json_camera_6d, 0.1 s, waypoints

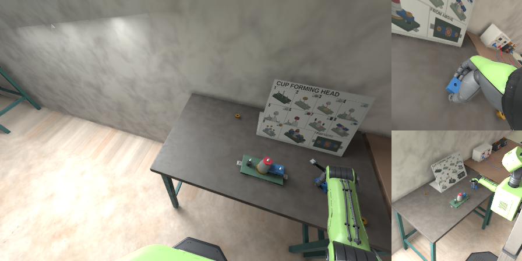R 569 225 761, 0 62 78, 88 -37 30, 46, tips 15 17 124, 23 77 125, 6 77 125, -10 40 65. Base. Camera 752, 0 -62 -78
{"arm": {"position": [0.569, 0.225, 0.761], "rotation": [-0.477, -0.689, 0.546, 0.879, -0.374, 0.296], "gripper": 0.046, "thumb": [0.015, 0.017, 0.124], "index": [0.023, 0.077, 0.125], "middle": [0.006, 0.077, 0.125], "ring": [-0.010, 0.040, 0.065]}, "base": [0.000, 0.000, 0.000]}

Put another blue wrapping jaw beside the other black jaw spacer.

{"arm": {"position": [0.569, 0.225, 0.761], "rotation": [-0.480, -0.686, 0.547, 0.877, -0.373, 0.302], "gripper": 0.047, "thumb": [0.015, 0.016, 0.124], "index": [0.023, 0.078, 0.125], "middle": [0.006, 0.077, 0.125], "ring": [-0.010, 0.040, 0.066]}, "base": [0.000, 0.000, 0.000]}
